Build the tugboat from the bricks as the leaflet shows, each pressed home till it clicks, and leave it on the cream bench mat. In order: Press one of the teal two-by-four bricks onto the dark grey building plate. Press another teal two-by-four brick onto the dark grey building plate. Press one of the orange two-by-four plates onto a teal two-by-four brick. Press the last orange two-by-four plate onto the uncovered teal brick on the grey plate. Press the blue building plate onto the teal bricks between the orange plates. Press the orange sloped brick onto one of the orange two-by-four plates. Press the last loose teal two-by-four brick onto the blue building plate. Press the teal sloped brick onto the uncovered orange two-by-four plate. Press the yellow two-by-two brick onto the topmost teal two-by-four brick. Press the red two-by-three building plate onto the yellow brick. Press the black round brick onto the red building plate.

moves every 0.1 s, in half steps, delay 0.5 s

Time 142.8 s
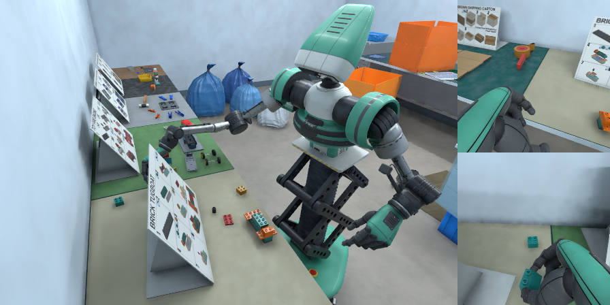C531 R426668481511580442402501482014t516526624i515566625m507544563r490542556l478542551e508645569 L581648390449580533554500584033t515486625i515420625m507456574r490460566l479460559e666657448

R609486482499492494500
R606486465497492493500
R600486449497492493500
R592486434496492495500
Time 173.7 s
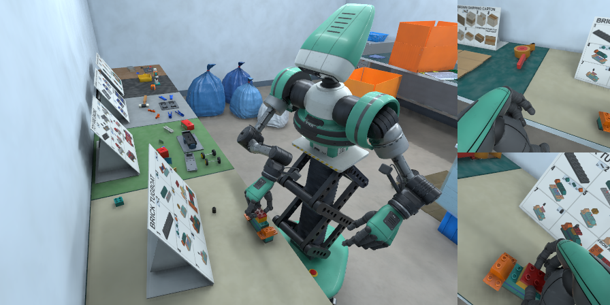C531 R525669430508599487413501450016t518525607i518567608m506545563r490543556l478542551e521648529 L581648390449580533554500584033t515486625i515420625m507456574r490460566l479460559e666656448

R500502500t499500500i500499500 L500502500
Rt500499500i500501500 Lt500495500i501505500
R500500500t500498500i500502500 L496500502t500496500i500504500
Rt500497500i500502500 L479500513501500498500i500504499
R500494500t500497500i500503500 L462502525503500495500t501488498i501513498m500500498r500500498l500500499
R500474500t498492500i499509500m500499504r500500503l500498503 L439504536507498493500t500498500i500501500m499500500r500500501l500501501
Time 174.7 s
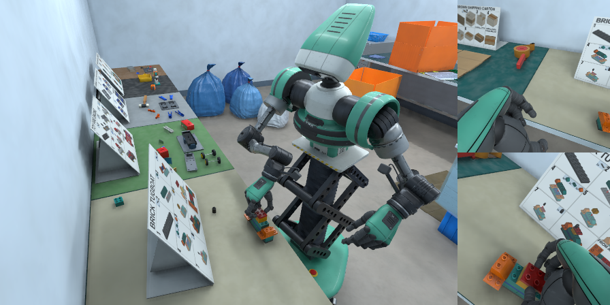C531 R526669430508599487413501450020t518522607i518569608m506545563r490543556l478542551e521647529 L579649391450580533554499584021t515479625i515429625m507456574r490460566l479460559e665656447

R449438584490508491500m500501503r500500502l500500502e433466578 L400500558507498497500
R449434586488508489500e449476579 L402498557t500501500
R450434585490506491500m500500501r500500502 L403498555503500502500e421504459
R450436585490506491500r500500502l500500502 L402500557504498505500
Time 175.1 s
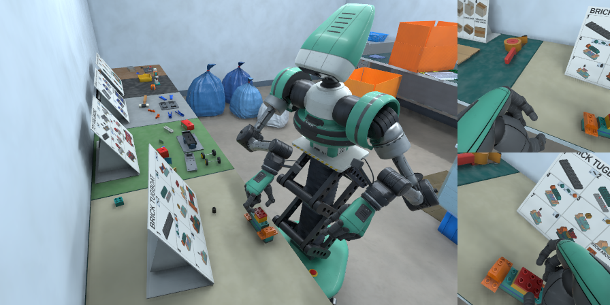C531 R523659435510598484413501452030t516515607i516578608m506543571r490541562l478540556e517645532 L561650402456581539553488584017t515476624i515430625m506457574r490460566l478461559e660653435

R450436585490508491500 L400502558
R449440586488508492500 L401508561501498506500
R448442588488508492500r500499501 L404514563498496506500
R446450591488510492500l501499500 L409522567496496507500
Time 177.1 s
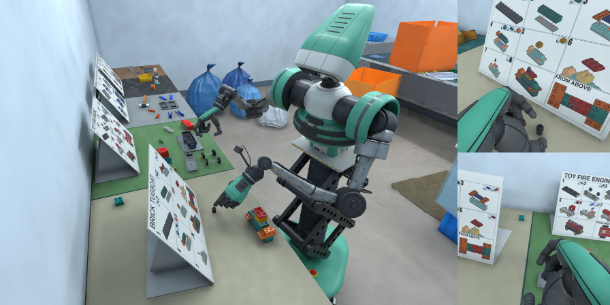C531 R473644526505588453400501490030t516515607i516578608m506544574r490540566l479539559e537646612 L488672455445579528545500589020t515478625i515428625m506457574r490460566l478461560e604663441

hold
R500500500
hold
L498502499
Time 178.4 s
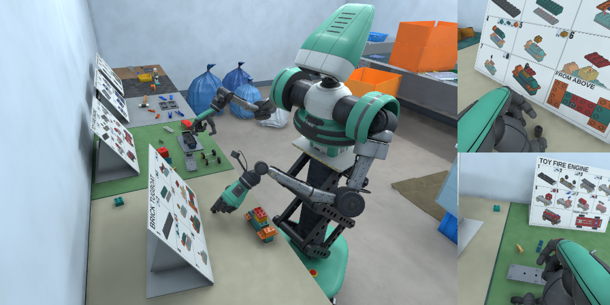C531 R468649538503590457400502497030t516515607i516578608m506544574r490540566l479539559e543647613 L484678453445579528545500589020t515478625i515428625m506457574r490460566l478461560e603663442

L500502500
L500506500
L500510500
L500510500
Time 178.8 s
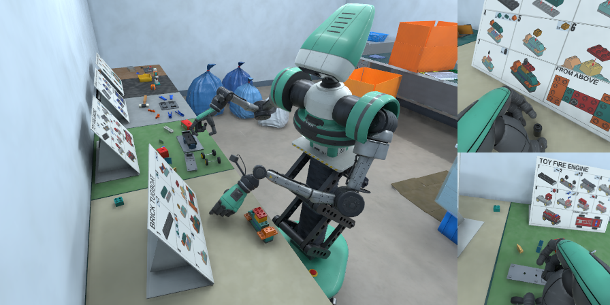C531 R468649538503590457400502497030t516515607i516578608m506544574r490540566l479539559e543647613 L484680453445579528545500589020t515478625i515428625m506457574r490460566l478461560e603664443

L500510500
L500508500
L500508500
L500498500
L500498500
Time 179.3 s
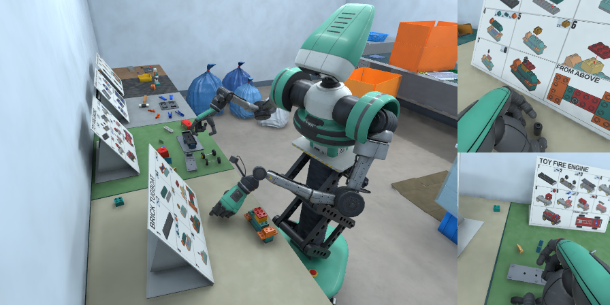C531 R468649538503590457400502497030t516515607i516578608m506544574r490540566l479539559e543647613 L484682453445579528545500589020t515478625i515428625m506457574r490460566l478461560e604664443

hold
hold
hold
hold
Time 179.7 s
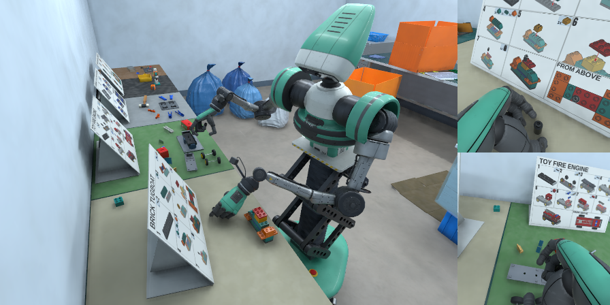C531 R468649538503590457400502497030t516515607i516578608m506544574r490540566l479539559e543647613 L484683453445578528545500589020t516478625i515428625m506457574r490460566l478461560e604664443

L500494500
L500490500
hold
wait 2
Lt500494500i500505500
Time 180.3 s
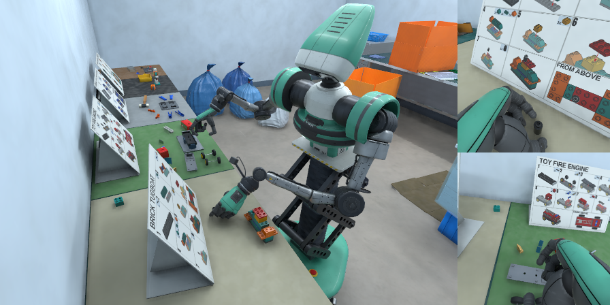C531 R468649538503590457400502497030t516515607i516578608m506544574r490540566l479539559e543647613 L484682453445579528545500589020t515478625i515428625m506457574r490460566l478461560e604664443

hold
Lt500494500i500505500
Lt500495500i500505500
Lt500495500i500505500
Lt500495500i500505500
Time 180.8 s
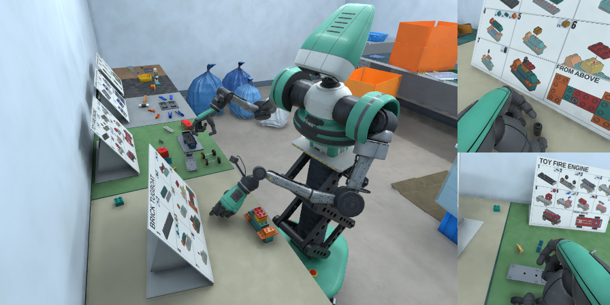C531 R468649538503590457400502497030t516515607i516578608m506544574r490540566l479539559e543647613 L484681453445579528545500589020t515478625i515428625m506457574r490460566l478461560e603664443

Lt500495500i501506500
Lt500495500i501506500
Lt500498499i500502499
Lt501493497i501506497m500500499r500500499l501500499
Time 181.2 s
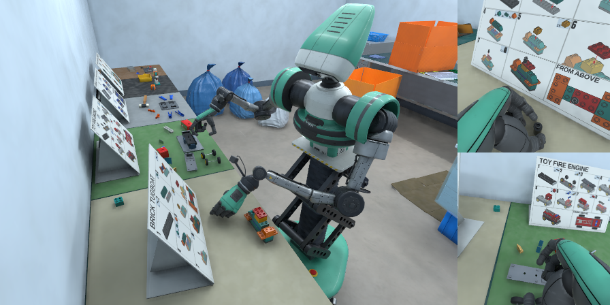C531 R468649538503590457400502497030t516515607i516578608m506544574r490540566l479539559e543647613 L484681453445579528545500589009t515470625i515435626m506457574r490460566l478461560e603664443

Lt501487496i502511496m500500497r500500497l501500497
Lt501485495i502514495
Lm500500497r500500497l501500497
Lm500500497r500500497l501500498
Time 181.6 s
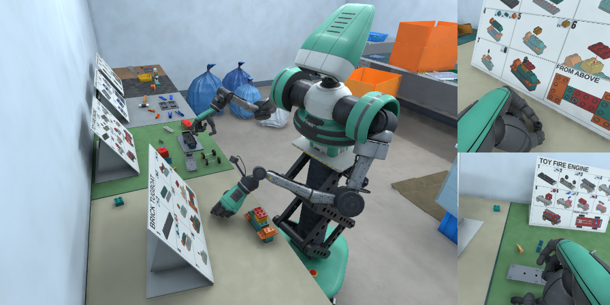C531 R468649538503590457400502497030t516515607i516578608m506544574r490540566l479539559e543647613 L484681453445579528545500589004t515467625i516439626m506457574r490460566l478461560e603664443

Lm500500497l500500498
Lm500500497r500500497l500500498
hold
L500486500m500500497r500499497l500499498
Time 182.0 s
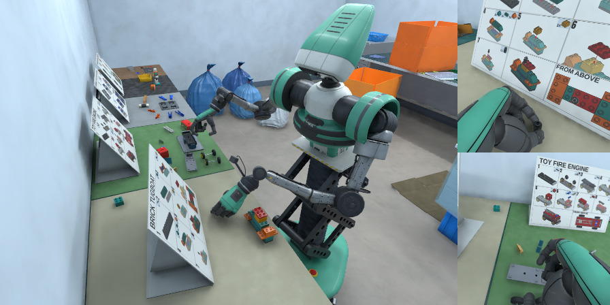C531 R468649538503590457400502497030t516515607i516578608m506544574r490540566l479539559e543647613 L484681453445579528545500589002t515465624i516440625m506456571r490460563l479461556e603664443

L500464500
L509442494500504500500t502487496m500500497r500499498l500499498
L526432486497510501500
L548432472499518502500m500499498r500499499l500499499
L570440458499526502500e566482431
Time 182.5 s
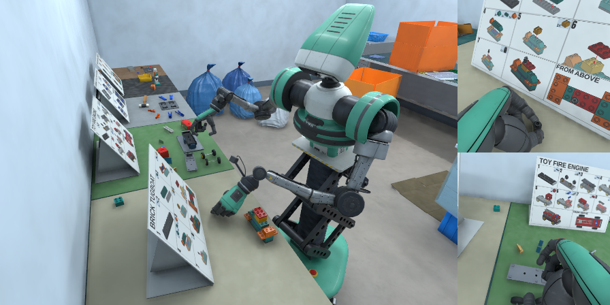C531 R468649538503590457400502497030t516515607i516578608m506544574r490540566l479539559e543647613 L484681453445579528545500589002t515465624i516440625m506456567r490460559l479460553e603664443

L583448448501532503500e586472418
L588450444501536503500m500500499r500499499
L586452440503538499500
L582452435504538493500
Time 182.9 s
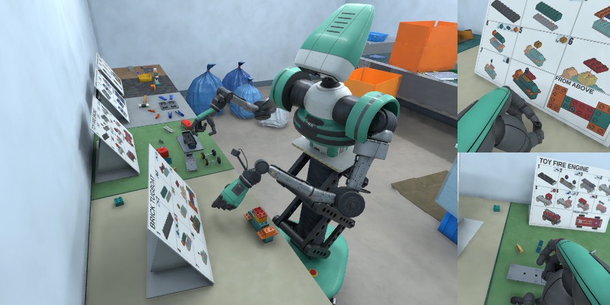C531 R468649538503590457400502497030t516515607i516578608m506544574r490540566l479539559e543647613 L489668450446578531550501586002t515465624i516440625m506456564r490459557l478459552e606662438

L582460432504538493500
L584474433502538494500
L579490440499534497500
L568502449499528502500
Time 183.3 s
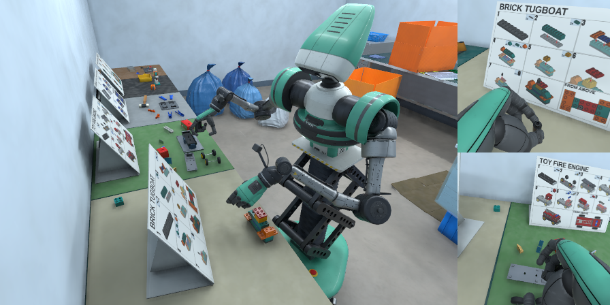C531 R468649538503590457400502497030t516515607i516578608m506544574r490540566l479539559e543647613 L504659441452578541567502574002t515465624i516440625m506455563r490458556l478459551e624655422

L550514461499522504500
L533524476499514502500
L516522487500508500500
L506512494
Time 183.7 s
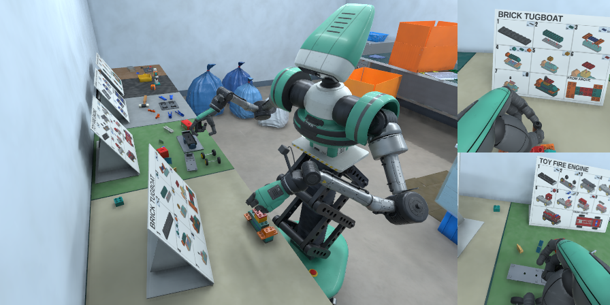C531 R468649538503590457400502497030t516515607i516578608m506544574r490540566l479539559e543647613 L524653427469579553585498552002t515465624i516440625m507455563r490458556l478459551e640642412

hold
hold
hold
L494506516
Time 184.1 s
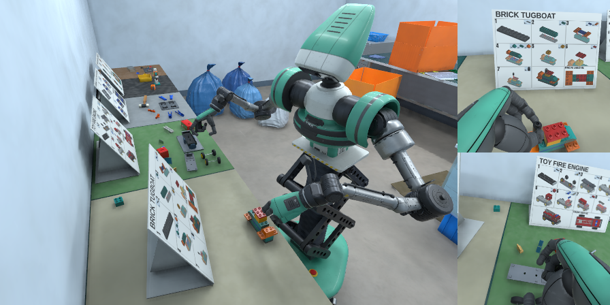C531 R468649538503590457400502497030t516515607i516578608m506544574r490540566l479539559e543647613 L531656422474579555590500543002t515465624i516440625m507455563r490458556l478459551e649639413

L490512529
L487514537
L488514533
L492514523502500501500
L495512514
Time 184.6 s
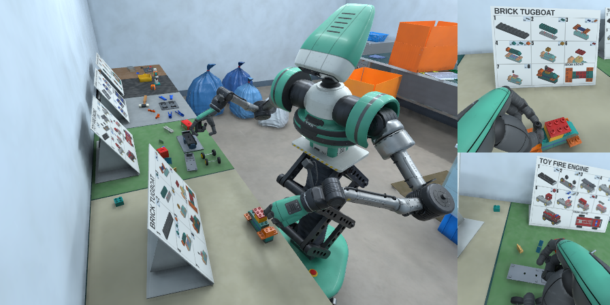C531 R468649538503590457400502497030t516515607i516578608m506544574r490540566l479539559e543647613 L532657421474579556591500542002t515465624i516440625m507455563r490458556l478459551e648639413

L498508506
hold
hold
hold
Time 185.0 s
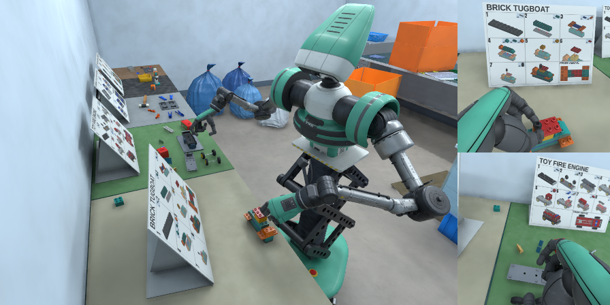C531 R468649538503590457400502497030t516515607i516578608m506544574r490540566l479539559e543647613 L529660428474579556591500542002t515465624i516440625m507455563r490458556l478459551e647642414

hold
L500500500499500502500
L499502502
L499504502
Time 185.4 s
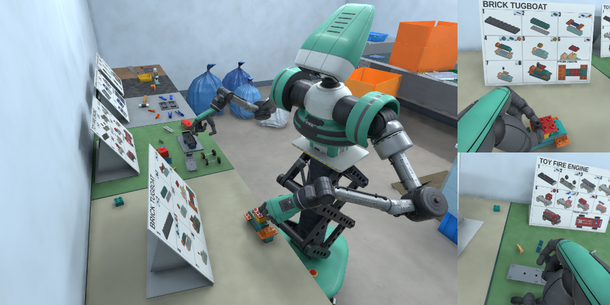C531 R468649538503590457400502497030t516515607i516578608m506544574r490540566l479539559e543647613 L529661429474578556591500542002t515465624i516440625m507455563r490458556l478459551e647642415

L499506502
L500506500
L500508500
hold
L499510502
L499512502
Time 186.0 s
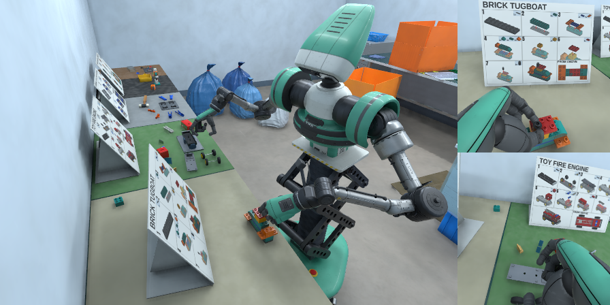C531 R468649538503590457400502497030t516515607i516578608m506544574r490540566l479539559e543647613 L528662430473578556591501542002t515465624i516440625m507455563r490458556l478459551e647643415

L500500500500500500500
Lt500486495i502512497r499499499
hold
hold
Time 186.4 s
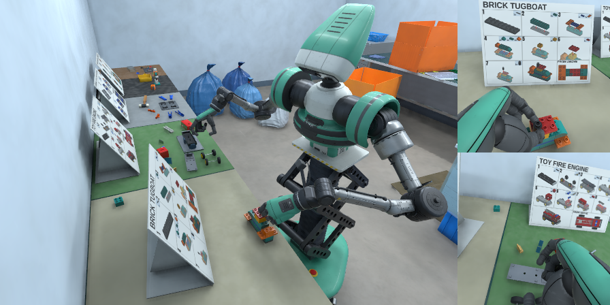C531 R468649538503590457400502497030t516515607i516578608m506544574r490540566l479539559e543647613 L528662429473578556591501542002t516466624i516440625m507455563r490458556l478459551e647643415

hold
hold
hold
hold
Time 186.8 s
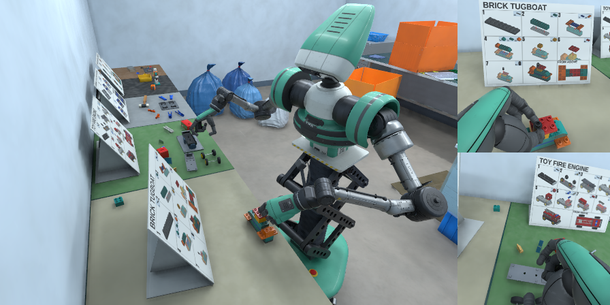C531 R468649538503590457400502497030t516515607i516578608m506544574r490540566l479539559e543647613 L528662429473578556591501542002t516465624i516440625m507455563r490457556l478458551e647643415

hold
hold
hold
hold
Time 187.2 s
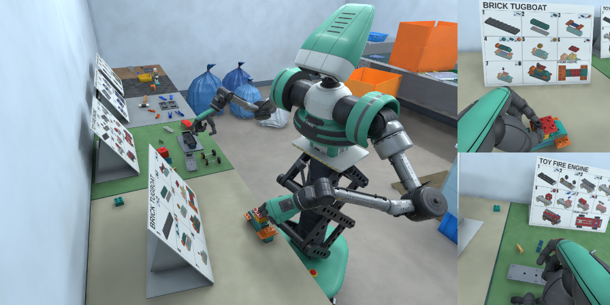C531 R468649538503590457400502497030t516515607i516578608m506544574r490540566l479539559e543647613 L528662429473578556591501542002t516465624i516440626m507455563r490457556l478458551e647643415

hold
L501502498
hold
L502502501
L501502503t500487496i502514495
hold
L499502502501502498500
L497502501
hold
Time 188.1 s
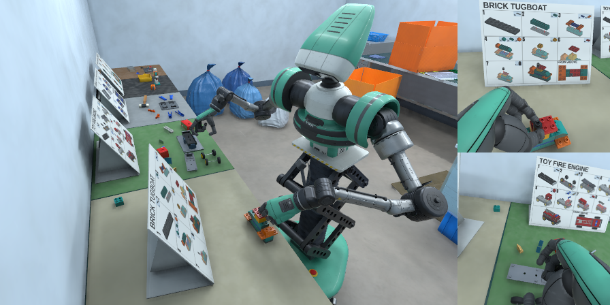C531 R468649538503590457400502497030t516515607i516578608m506544574r490540566l479539559e543647613 L528662429473578556591501542002t516465624i516440626m507455563r490457556l478458551e647643415

L499500497
L502500497
L504500498
L504500501
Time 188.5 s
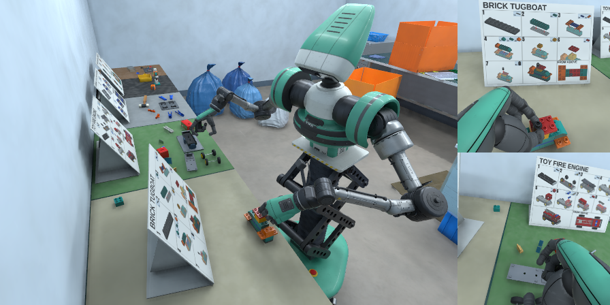C531 R468649538503590457400502497030t516515607i516578608m506544574r490540566l479539559e543647613 L528662430473578556591501542002t515465624i516440625m507455563r490457556l478458551e647643415

L503500502
L501500503
L498500503
L496500502
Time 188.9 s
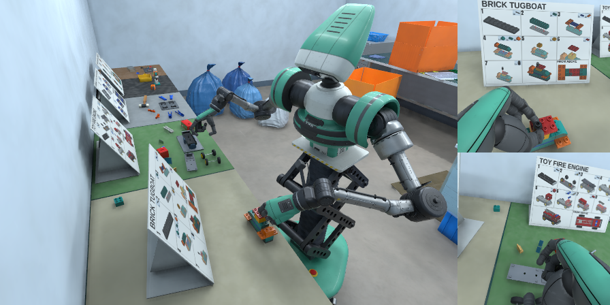C531 R468649538503590457400502497030t516515607i516578608m506544574r490540566l479539559e543647613 L528662429474578557591501541002t515466624i516440625m507455563r490457556l478458551e647643415

L496500499
L497500498
L499500497
L502500497
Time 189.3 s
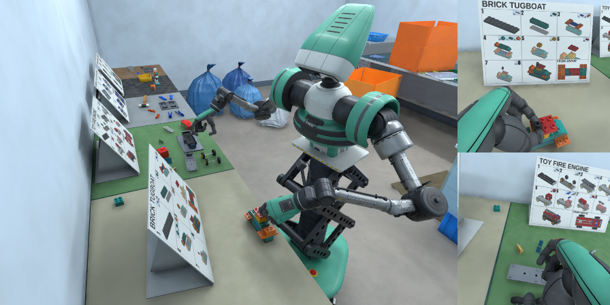C531 R468649538503590457400502497030t516515607i516578608m506544574r490540566l479539559e543647613 L529662430474578557591501542002t515466624i516440625m507455563r490457556l478458551e647643415

hold
L502502501
hold
L502504501
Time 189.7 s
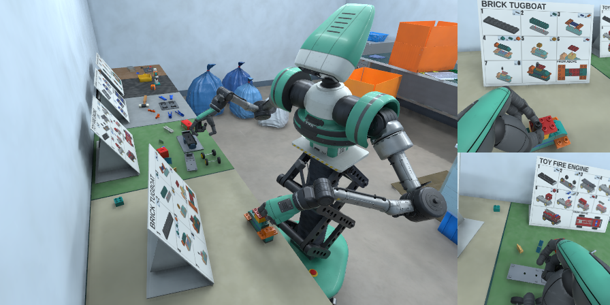C531 R468649538503590457400502497030t516515607i516578608m506544574r490540566l479539559e543647613 L528662429474578557591500541002t515466624i516440625m507455563r490457556l478458551e646643415

L500506500
L500508500
L500508500
L502508501
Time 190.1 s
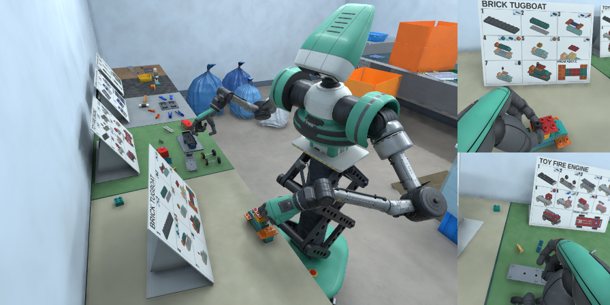C531 R468649538503590457400502497030t516515607i516578608m506544574r490540566l479539559e543647613 L528662429474578557591501541002t515465624i516440625m507455563r490457556l478458551e647643415

hold
L500500500
hold
L500500500
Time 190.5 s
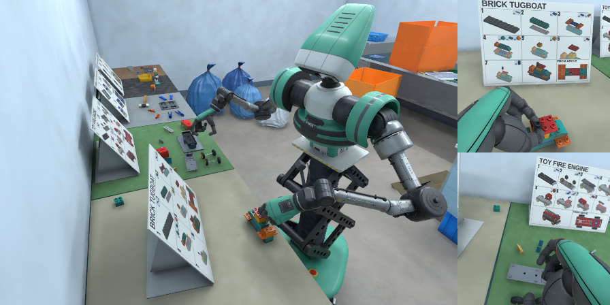C531 R468649538503590457400502497030t516515607i516578608m506544574r490540566l479539559e543647613 L528663429474578557591501541002t516466624i516440625m507455563r490457556l478458551e647643415

hold
hold
hold
L500496500
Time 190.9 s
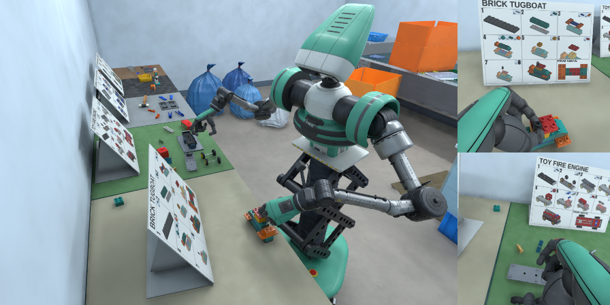C531 R468649538503590457400502497030t516515607i516578608m506544574r490540566l479539559e543647613 L528663429474578557591501541002t516466624i516440625m507455563r490457556l478458551e647643415

L502492501
hold
L500496500
hold
hold
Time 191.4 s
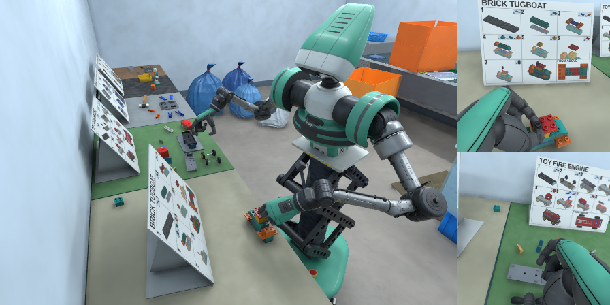C531 R468649538503590457400502497030t516515607i516578608m506544574r490540566l479539559e543647613 L528663429474578557591500541003t515466624i516440625m507455563r490457556l478458551e647643415

L500498500
hold
hold
hold
hold
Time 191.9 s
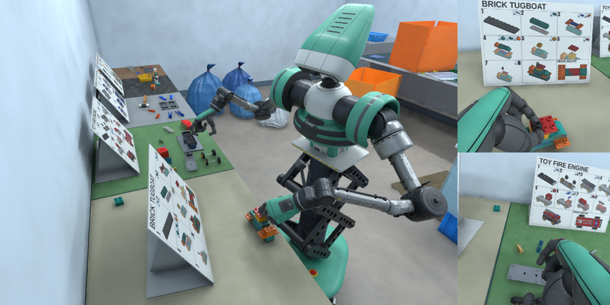C531 R468649538503590457400502497030t516515607i516578608m506544574r490540566l479539559e543647613 L528662429474578557591500541003t515466624i516440625m507455563r490457556l478458551e647643415

L500500500
L500502500
L500504500
L500504500
L500506500
L499506502
L499506502
L499506502
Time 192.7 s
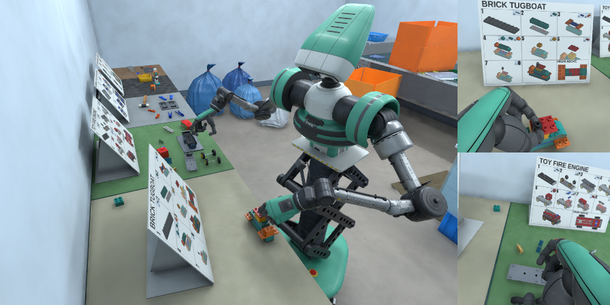C531 R468649538503590457400502497030t516515607i516578608m506544574r490540566l479539559e543647613 L528662429474578557591501541002t515466624i516440625m507455563r490457556l478458551e647643415

L499508502
L499510502
L499512502
L499514502
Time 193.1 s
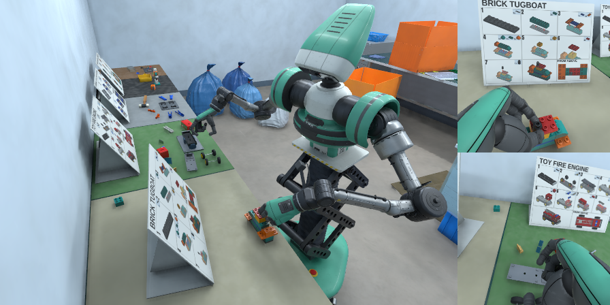C531 R468649538503590457400502497030t516515607i516578608m506544574r490540566l479539559e543647613 L528663429473578557591501542002t515466624i516441625m507455563r490457556l478458551e647643415

L500500500500500500500
hold
Lt502485495i502512496
hold
hold
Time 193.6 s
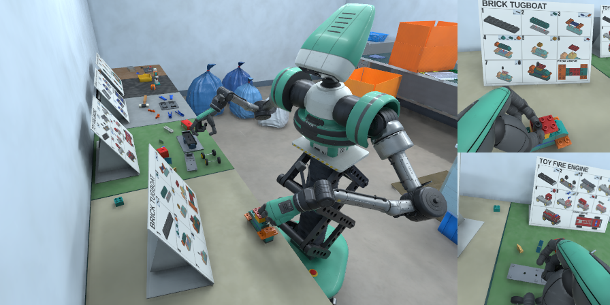C531 R468649538503590457400502497030t516515607i516578608m506544574r490540566l479539559e543647613 L528663429473578557591501542003t516466624i516441625m507455563r490457556l478458551e647643415

hold
L501500503t501490497i501509497
Lt500497499i500503499
L501498503t500501500i500499500
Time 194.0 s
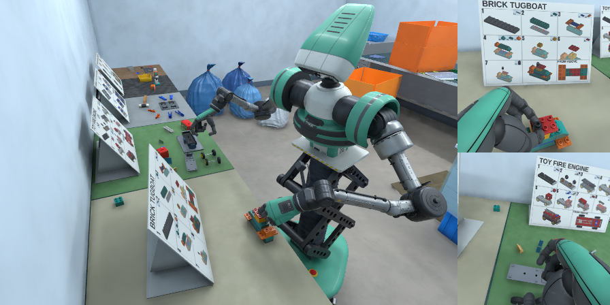C531 R468649538503590457400502497030t516515607i516578608m506544574r490540566l479539559e543647613 L528663429473578557591501542003t516466624i516441625m507455563r490457556l478458551e647643415

L500496500t500501500i500499500
L500490500t500502500i500498500
L500482500t501502500i500498500
L500478500t501506500i500494500m500500502r500501502l500500502
L500478500t500506500m500501505r500502504
L500482500t499504500i499496500m500501504r500501503l501502505
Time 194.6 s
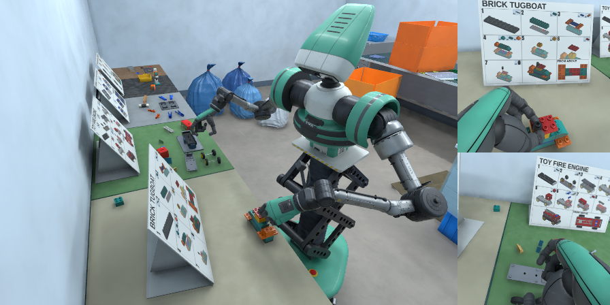C531 R468649538503590457400502497030t516515607i516578608m506544574r490540566l479539559e543647613 L528663430473578557591501542005t515467624i516439625m507455563r490457556l478458551e647643415

L500488500m500501507r500501506l501501503
L499494502m500500503l501503504
Lm500500502r500500504l501502503
Lm500500502r500500502
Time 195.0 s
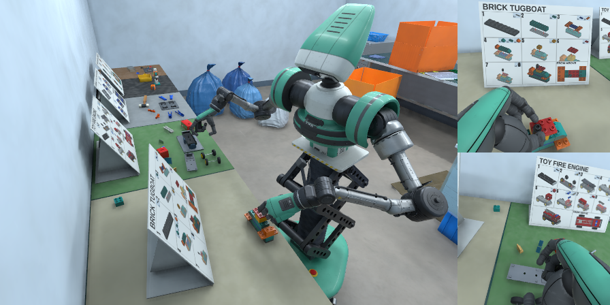C531 R468649538503590457400502497030t516515607i516578608m506544574r490540566l479539559e543647613 L528660429473578556591501542011t516471624i516435625m506455564r490458557l478458552e647642414

Lr500500502l500500501
Lt500497500i500503500m500500504l500499501
L501500498t500495500i500505500l500499501
Lt500495500i500505500r500500501
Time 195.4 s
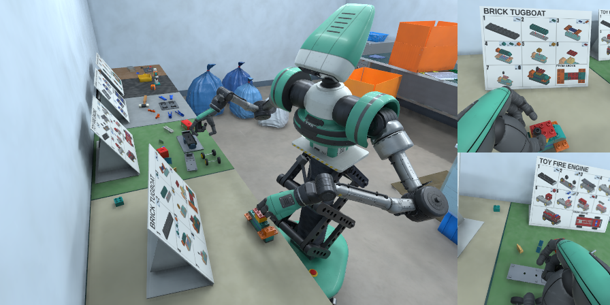C531 R468649538503590457400502497030t516515607i516578608m506544574r490540566l479539559e543647613 L528658430473578556591501542015t515474624i515432625m507457570r490459563l479461557e646642414

L503502499t500495500i501505500
L503504499t500496500i501505500
L500504500t500496500i501505500
L500506500t499496500i500505500
L500508500t500499499i500502499
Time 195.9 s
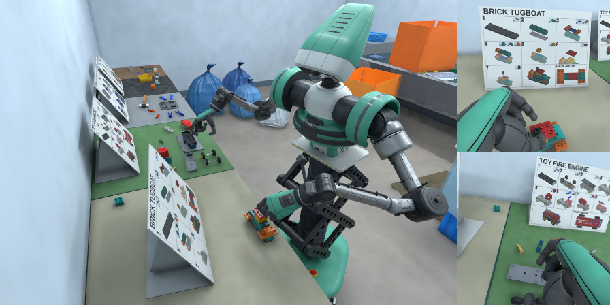C531 R468649538503590457400502497030t516515607i516578608m506544574r490540566l479539559e543647613 L528658429473578556591501542009t515471624i515435626m507457574r490459565l478461559e646642414

L500508500t500494498i500507498m500500499r500500499l500500499
L499506502t500499500i500501500m499500500r500501500l501500500
L499506502t500495499i501505499m500500499r500500499l501500499
L499508502t500495499i501505499m500500497r500500497l500499498
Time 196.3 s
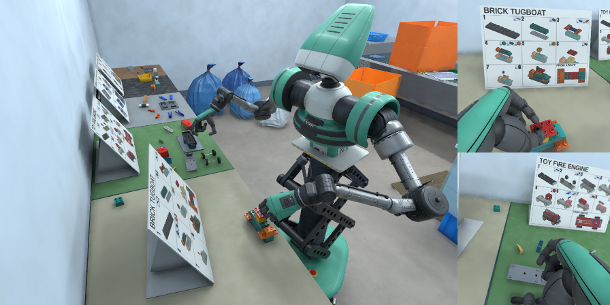C531 R468649538503590457400502497030t516515607i516578608m506544574r490540566l479539559e543647613 L529658429473578557591501542001t515466625i516441626m507457574r490459566l478461559e647642414

L499510502499500497500i501505498l500500497
L499512502t500495498m500500497r500500497l500500498
L499516502m500500497r500499498l500500498
L499518502r500499498
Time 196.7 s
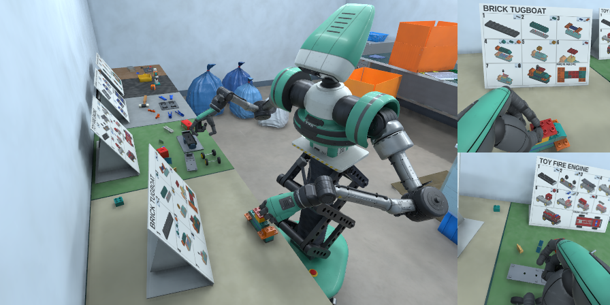C531 R468649538503590457400502497030t516515607i516578608m506544574r490540566l479539559e543647613 L528660429473578557591501542000t515463624i516445625m506457574r490460566l479461559e647642415

L499520502
L498520503
L498522503
L498500499500500500500
